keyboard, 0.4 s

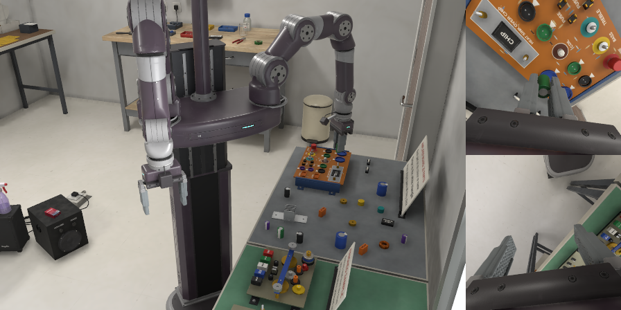R -195 693 1010, 0 100 0, 91 0 40, 94. L 413 829 1596, 0 100 -1, -30 0 96, 20. Base. Camera 938, -1 47 88, 100 1 0

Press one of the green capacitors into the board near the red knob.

L> a24 f21 w42 q32 x20
